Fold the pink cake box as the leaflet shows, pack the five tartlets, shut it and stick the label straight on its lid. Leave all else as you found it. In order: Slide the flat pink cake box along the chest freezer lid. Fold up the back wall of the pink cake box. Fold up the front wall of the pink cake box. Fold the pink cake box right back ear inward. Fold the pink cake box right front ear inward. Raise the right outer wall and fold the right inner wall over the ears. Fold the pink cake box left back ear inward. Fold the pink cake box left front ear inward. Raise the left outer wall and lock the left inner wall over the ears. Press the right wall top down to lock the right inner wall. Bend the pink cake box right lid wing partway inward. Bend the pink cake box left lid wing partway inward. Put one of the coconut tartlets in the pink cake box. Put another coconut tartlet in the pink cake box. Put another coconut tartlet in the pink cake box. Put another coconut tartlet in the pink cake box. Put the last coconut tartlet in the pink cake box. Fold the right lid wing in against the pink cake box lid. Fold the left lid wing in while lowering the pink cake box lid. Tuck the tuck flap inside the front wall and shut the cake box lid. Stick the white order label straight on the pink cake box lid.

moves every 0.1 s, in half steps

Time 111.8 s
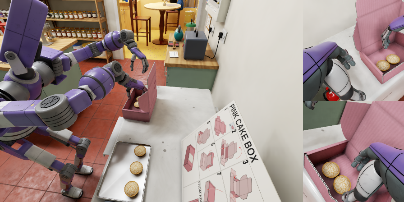C540 R479625416498600508597500526062t515508624i521585625m504585625r487585622e424583337 L478613466487594468408500539063t515493625i521414625m504414625r487414622e398598513

R451472407493498499500e474480406
R444494386493500499500e463488388
R442502379493500499500
R454502379491498498500
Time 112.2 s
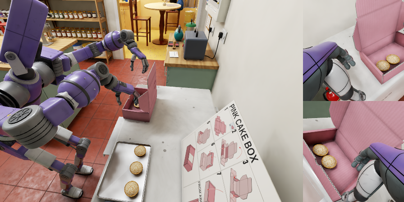C540 R469621394500600504596499526062t515508624i521585625m504585625r487585622e417580316 L478613466487594468408500539063t515493625i521414625m504414625r487414622e398598513

R475508375493496499500
R513512381496492502500e447518418
R545514383497490500500e455520437
R566516389499488502500e467522457
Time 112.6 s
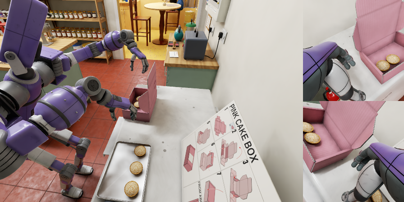C540 R470623369500600500595499531062t515508624i521585625m504585625r487585622e406583298 L478613466487594468408500539063t515493625i521414625m504414625r487414622e398598513

R570518393499486502500
R572522394500486500500
R567530400498488499500
R549552427498490499500
